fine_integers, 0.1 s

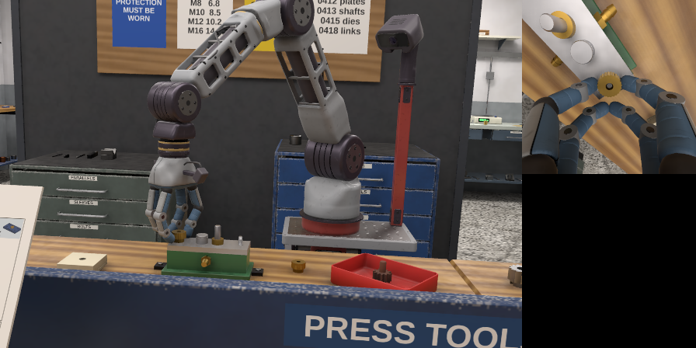R 759 -330 72, 0 0 -100, 81 -59 0, 24, tips 17 -19 146, 18 21 147, -18 6 146, -18 -7 146. Camera 1750 -81 363, -98 -8 -17, -9 100 3
75934,-33003,7247,27966,14243,-19,2443,1745,-1925,14595,1842,2118,14680,-1842,628,14626,-1842,-726,14644

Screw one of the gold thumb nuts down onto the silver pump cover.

75935,-33006,7298,27997,14194,-28,2729,1745,-2192,14588,1842,2326,14582,-1842,842,14560,-1842,-944,14552
